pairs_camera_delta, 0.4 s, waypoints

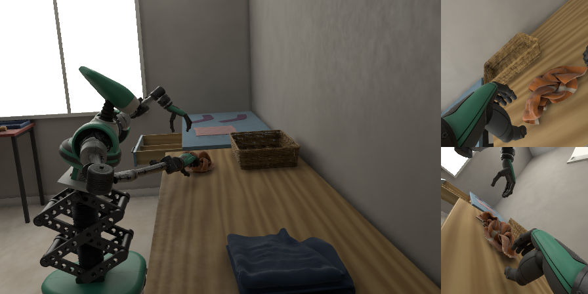R -146 108 1973, 30 60 75, 28 -80 53, 38, tips 15 21 125, 21 73 125, 4 73 125, -12 74 122, -28 76 109. L -214 -92 2204, 4 97 25, -100 5 -6, 60, tips 15 -10 124, 21 -84 125, 4 -84 125, -12 -84 121, -28 -86 109. Base. Camera 1393, -4 -97 -24

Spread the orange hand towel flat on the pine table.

R: position x=+19 y=-1 z=+40 rotation rx=-0.4 ry=+0.0 rz=-0.2 grip=+1 thumb thumb_x=+0 thumb_y=+0 thumb_z=+0 index index_x=+0 index_y=-1 index_z=+0 middle middle_x=+0 middle_y=+0 middle_z=+0 ring ring_x=+0 ring_y=+0 ring_z=+0 little little_x=+0 little_y=+0 little_z=+0 | L: position x=+0 y=+0 z=+0 grip=+1 thumb thumb_x=+0 thumb_y=+0 thumb_z=+0 index index_x=+0 index_y=+0 index_z=+0 middle middle_x=+0 middle_y=+0 middle_z=+0 ring ring_x=+0 ring_y=+0 ring_z=+0 little little_x=+0 little_y=+0 little_z=+0 | base forward=+0 left=+0 turn_left=+0.0
